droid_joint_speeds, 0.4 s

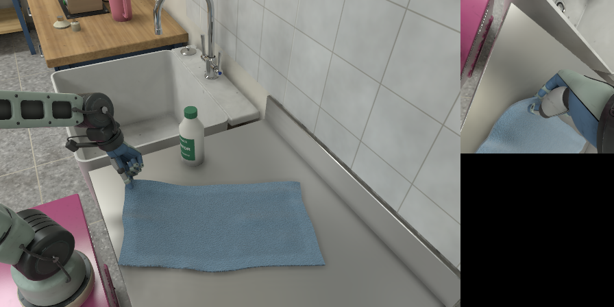R joints -28 -26 -4 145 -25 51 -31, 508 -49 32, 3 -70 -71, 48 63 -61, 0, tips 12 32 105, 14 47 105, 5 37 57, -8 34 50, -18 34 45. Camera 420 -725 719, 36 65 -67, 89 -46 3

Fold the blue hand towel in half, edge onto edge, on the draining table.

[0.00, 0.00, 0.00, 0.00, 0.00, 0.00, 0.00, 0.82, -0.001, -0.009, 0.000, -0.003, 0.009, 0.000, 0.000, 0.000, 0.005, 0.000, 0.001, 0.004, 0.000, -0.001, 0.003]
